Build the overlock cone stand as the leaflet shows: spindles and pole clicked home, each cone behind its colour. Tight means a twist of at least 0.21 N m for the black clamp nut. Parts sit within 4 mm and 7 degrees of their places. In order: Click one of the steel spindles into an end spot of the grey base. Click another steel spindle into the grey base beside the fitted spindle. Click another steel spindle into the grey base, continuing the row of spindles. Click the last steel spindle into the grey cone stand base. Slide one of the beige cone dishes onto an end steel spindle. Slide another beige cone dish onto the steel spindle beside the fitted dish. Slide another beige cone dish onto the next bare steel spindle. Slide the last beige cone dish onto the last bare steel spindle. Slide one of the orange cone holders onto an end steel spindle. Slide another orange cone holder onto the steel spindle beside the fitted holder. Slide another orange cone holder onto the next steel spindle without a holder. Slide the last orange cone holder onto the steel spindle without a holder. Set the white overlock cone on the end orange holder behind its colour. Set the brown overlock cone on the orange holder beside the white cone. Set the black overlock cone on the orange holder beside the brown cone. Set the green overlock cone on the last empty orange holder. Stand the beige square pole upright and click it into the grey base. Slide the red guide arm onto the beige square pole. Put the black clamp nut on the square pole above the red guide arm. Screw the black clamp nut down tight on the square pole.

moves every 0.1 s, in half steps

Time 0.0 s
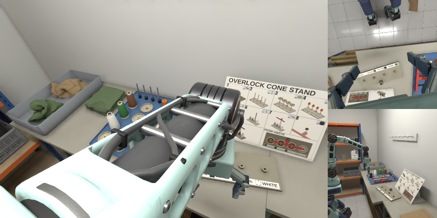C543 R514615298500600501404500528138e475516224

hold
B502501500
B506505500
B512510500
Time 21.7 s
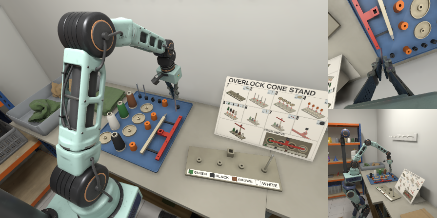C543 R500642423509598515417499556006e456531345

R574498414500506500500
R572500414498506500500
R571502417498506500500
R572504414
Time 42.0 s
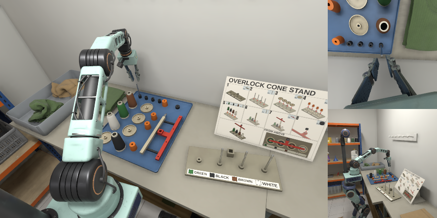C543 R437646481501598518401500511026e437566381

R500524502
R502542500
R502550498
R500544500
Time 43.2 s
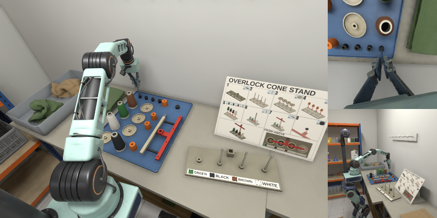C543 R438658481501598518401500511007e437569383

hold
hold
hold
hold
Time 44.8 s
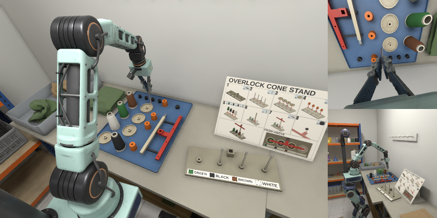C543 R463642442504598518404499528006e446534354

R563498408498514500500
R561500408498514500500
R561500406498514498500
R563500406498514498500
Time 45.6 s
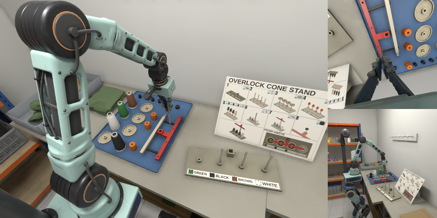C543 R490643401508598517412499547006e449522330

R561506408498514500500
R563506406498514500500
R563508408500514498500
R563510408500514498500
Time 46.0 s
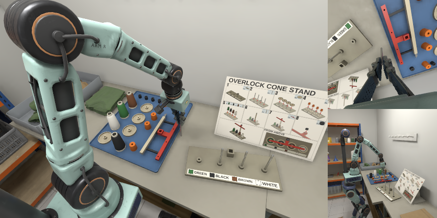C543 R504644381510598516417499556006e450520322

R561510408498514500500
R561512408498512500500
R558516413498510500500
R551520422498508498500
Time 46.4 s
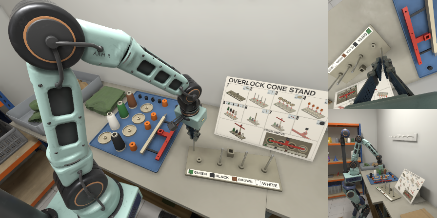C543 R517647361510598515422499563006e454519317

R535522447
R518520473
R505512493500500500500
R502504500
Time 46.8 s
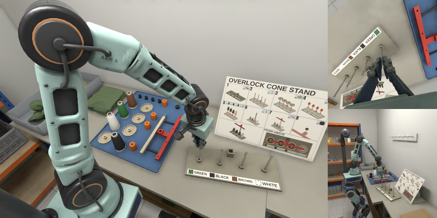C543 R521651356511598514423500564006e457520317

hold
hold
R498508500
R498516500
R500524500
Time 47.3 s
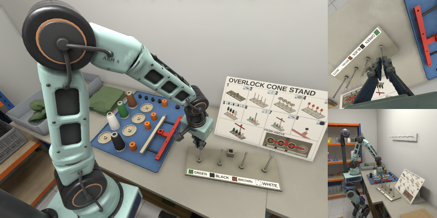C543 R521653356511598514423500563006e458521318

R500526500
R500524500
R500518500
R500516500
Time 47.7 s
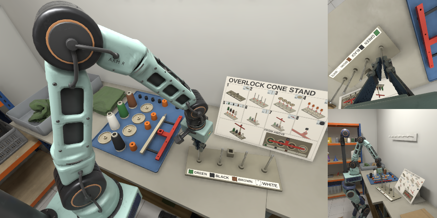C543 R521656356512598514423500563006e461522320

R500512500
R500504500
R500496500
hold
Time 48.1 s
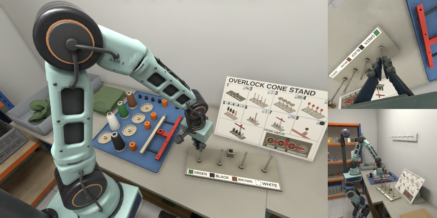C543 R521656356511598514423500563006e460522319

R500494500
hold
hold
R500500500
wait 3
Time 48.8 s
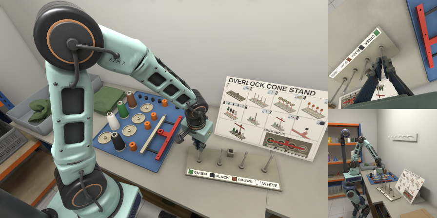C543 R521656356511598514423500563006e460522319

R500500500500500500515
hold
hold
hold
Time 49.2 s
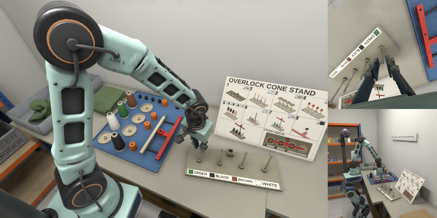C543 R521656356511598514423500563022e460522319

R498494500
R500478500
R498464500
R492458503
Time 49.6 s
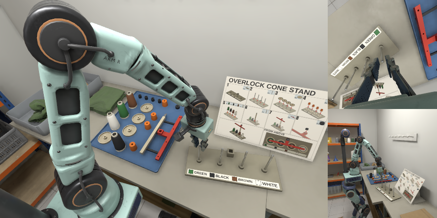C543 R521651356511598514423500563022e457520318

R478464512
R454482528498498500500
R430498541496494503511
R413510550496490503500
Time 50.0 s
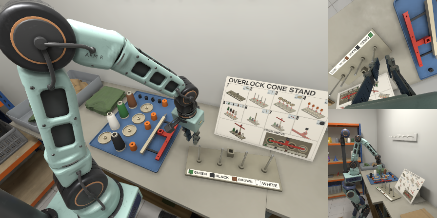C543 R511647361510599513421500562024e451518315

R408514553496488503500
R406516553494488503500
R406518553494488503500
R408522555497488505500
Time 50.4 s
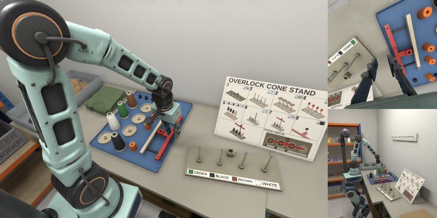C543 R491650373508599510416501555033e446518318

R410522552497488505500
R408522553495488505500
R408524553496488503500
R410526554496488503500
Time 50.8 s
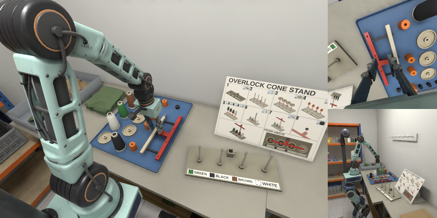C543 R471655385505600507412501547033e445520326

R408526553497488505500
R408528553497486505500
R409528550497488505500
R410530552495488505500
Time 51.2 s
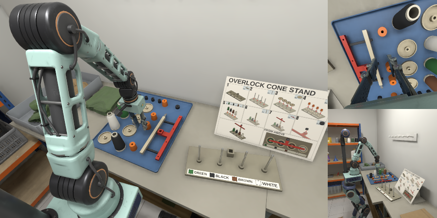C543 R450661396502600504408500538033e442524338

R414534552496488503500
R417538549498490502500
R432536538498492502500
R459532523
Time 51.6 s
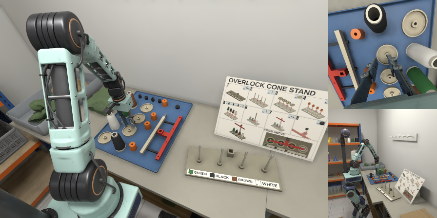C543 R433669407500600500405500531033e436531351

R483524509
R496510503
hold
hold
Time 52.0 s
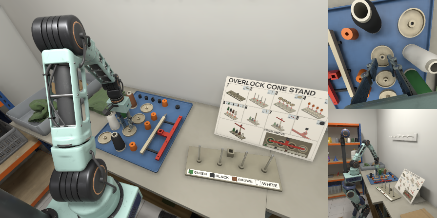C543 R430672408500600501405500531033e436533354

hold
R500508500
R500516500
R500526500
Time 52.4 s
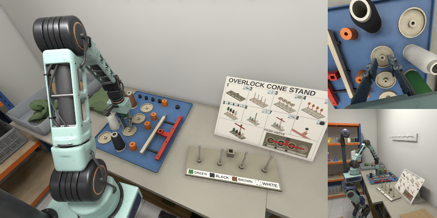C543 R431674408500600501405500531033e436534355

R500534500
R500530500
R500520500
R500508500
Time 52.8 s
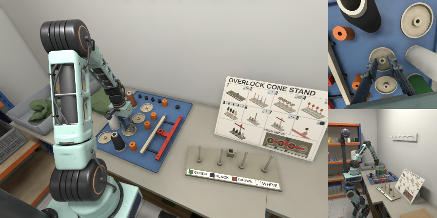C543 R431680408500600501405500531033e435537359

hold
hold
R500500500500500500467
hold
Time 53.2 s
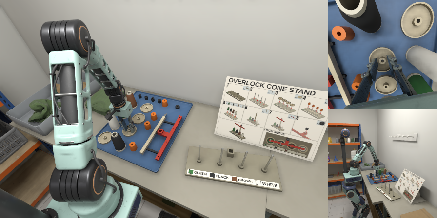C543 R431680408500600501405500531028e435537359

hold
hold
hold
hold
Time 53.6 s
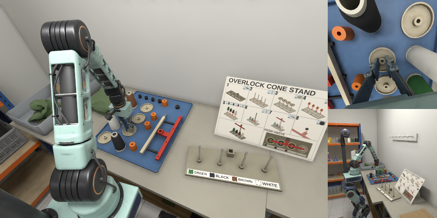C543 R431680408500600501405500531019e435537359

hold
hold
R500486500
R504468497
R524448488
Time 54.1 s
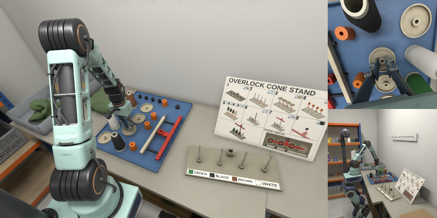C543 R431677408500600501405500531019e436535357

R547436480500502500500
R570438472498506502500
R583446465498508500500
R591456462500508500500
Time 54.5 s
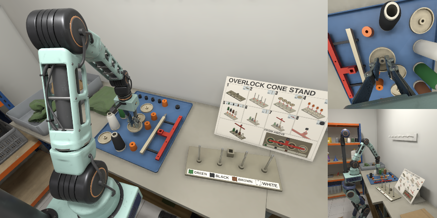C543 R445664402499600501406499534019e442527344

R594460459500508498500
R597466461498508498500
R595470461498508500500
R595472461500508500500
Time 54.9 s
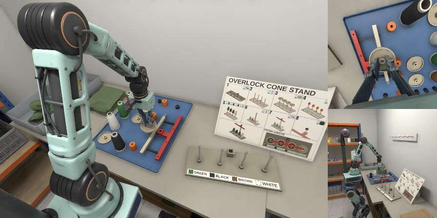C543 R465656393499600501408499540019e447523334

R598472458500508498500
R596476459498508498500
R596478459498510498500
R596478459500508498500
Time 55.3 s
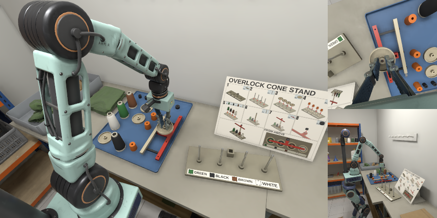C543 R487651384499600501411499546019e452522328

R600478458500508498500
R598482458500508500500
R599484460500510500500
R598484458500508498500
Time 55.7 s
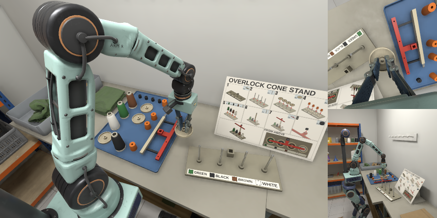C543 R509646375499600501414499551019e458523326

R598484458500508498500
R598484458500508498500
R598488458500508498500
R598490458500508498500
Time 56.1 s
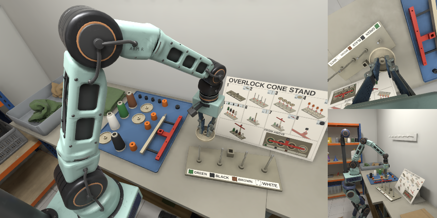C543 R530643365500600501417499556019e467526326

R598490458500510498500
R598490458500510500500
R598492458500508500500
R600494458500508498500
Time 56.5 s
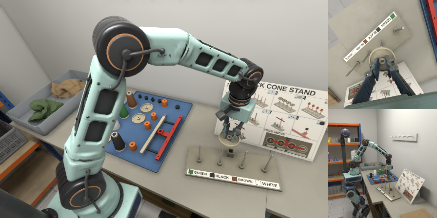C543 R552641356499600501421499562019e479532327

R600496458500508498500
R600500458500508498500
R600504458500508498500
R593512461500506498500
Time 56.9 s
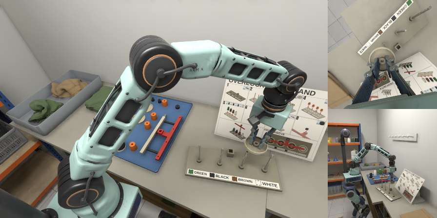C543 R574640346499600501425499567019e493543326

R583520465500504498500
R555526478
R527524489
R506514499
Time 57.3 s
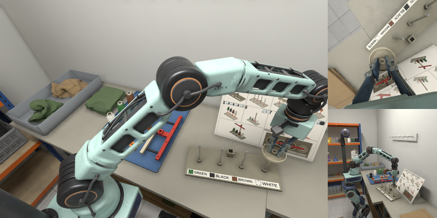C543 R586645341499600500427499568019e503553325

hold
R500500500
hold
hold
R500506500
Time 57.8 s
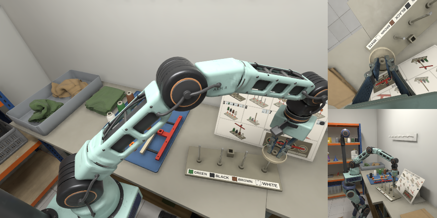C543 R587646341500600500427500568019e503553325

R500510500
R500514500
R498512500
R498508500
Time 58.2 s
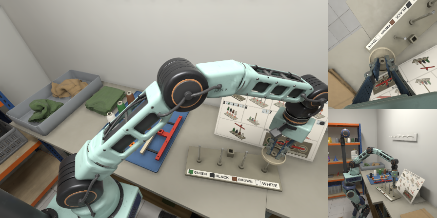C543 R587649341500600500427500568019e504554325

hold
hold
R500510500
R500522500
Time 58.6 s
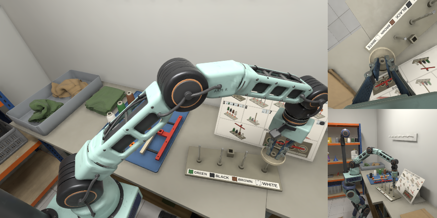C543 R586649341500600500427500568019e504554325

R500544500
R500562500
R500576500
R500580500
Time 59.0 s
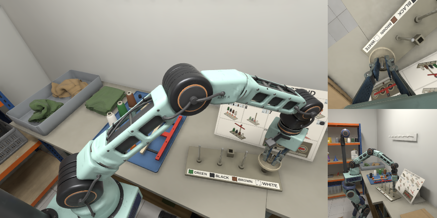C543 R586662341500600500427500568019e507559326

R500568500
R500550500
R500530500
R500516500
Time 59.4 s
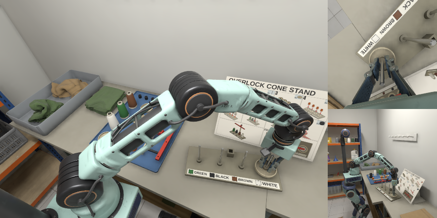C543 R587674341500600500427500568019e510564327

hold
R500502500
R500502500
hold
R500502500500500500512
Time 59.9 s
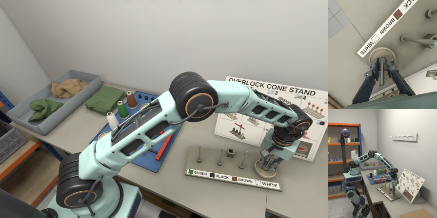C543 R587674341500600500427500568019e510564327

hold
hold
hold
R500498500
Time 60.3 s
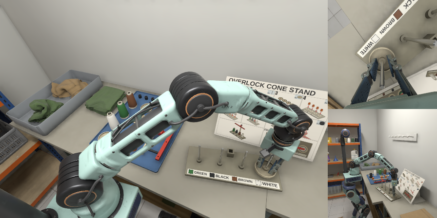C543 R587675341500600500427500568031e510564327

R500486500
R500468500
R500438500
R500414500
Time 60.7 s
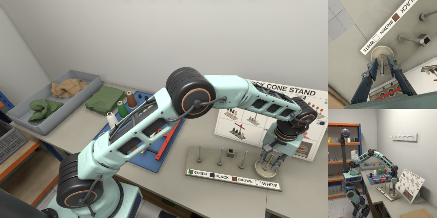C543 R587665341500600500427500568031e508560326

R500402500
R498406502
R484428511
R465450520
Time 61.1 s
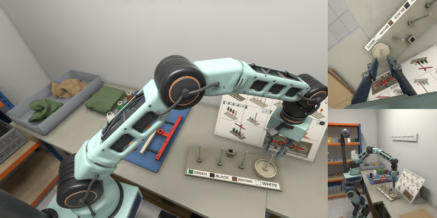C543 R584647342500600501427500568031e502552325

R439472537500498500500
R419488551500496500503
R406498557500494500500
R404502557500494502500
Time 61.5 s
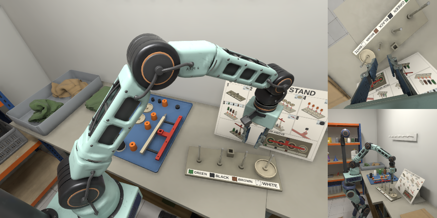C543 R566644353501600501424500565034e490541328

R408506555500492502500
R408508557500492502500
R404510557500494502500
R406510557498494500500
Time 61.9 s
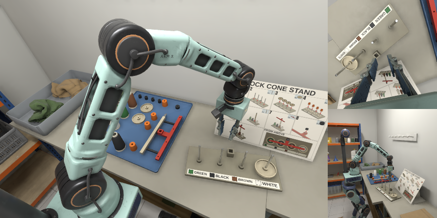C543 R546646366501600501421500561034e479533331

R408512557498492500500
R408512557500492502500
R408514555500494502500
R408516555500494502500
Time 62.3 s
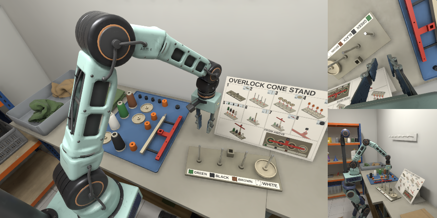C543 R525649378500600500418500557034e469530334

R408516555500494502500
R408516555500494502500
R406516557500492500500
R408518557502492500500
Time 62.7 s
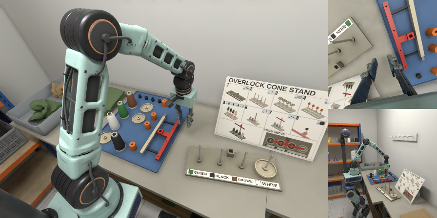C543 R505653391500600500415500553034e461528338

R408518557500492502500
R410518556500494502500
R408520557500494500500
R410522552500494500500
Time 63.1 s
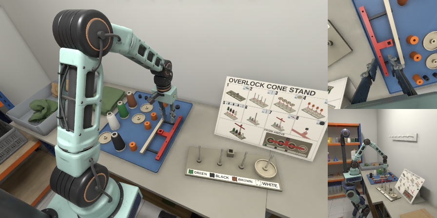C543 R485657403500600500412500548034e455529344

R408522555502492502500
R408522557502492502500
R408522557500494500500
R410522556500494500500
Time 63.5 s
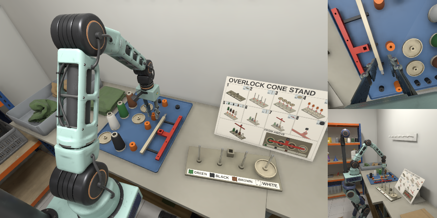C543 R465662416500600500410500544034e448533352

R410526554500492502500
R410528554502492502500
R418530551
R426528543502498500500
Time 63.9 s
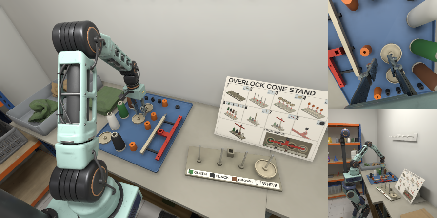C543 R446668427500600500408500540034e441539361

R453526531
R476522516
R493514505
hold
